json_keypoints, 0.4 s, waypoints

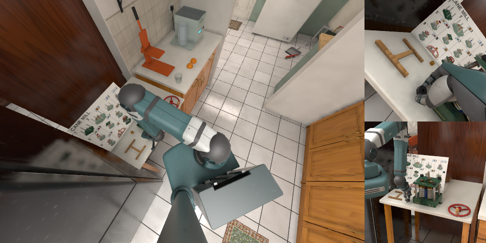R 363 287 21, 7 -3 -100, 68 74 2, 11, tips 16 28 124, 16 65 125, 7 44 65. Base. Camera -2 152 929, 41 -15 -90, -35 -94 0
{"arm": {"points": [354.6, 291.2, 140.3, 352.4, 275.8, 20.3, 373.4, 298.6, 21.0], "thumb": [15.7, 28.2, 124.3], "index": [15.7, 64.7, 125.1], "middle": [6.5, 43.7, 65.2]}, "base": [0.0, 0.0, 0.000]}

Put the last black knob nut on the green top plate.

{"arm": {"points": [358.7, 292.8, 210.7, 360.3, 281.4, 90.8, 373.9, 296.1, 91.3], "thumb": [16.5, 39.0, 121.8], "index": [16.8, 55.4, 122.7], "middle": [6.6, 44.7, 62.9]}}
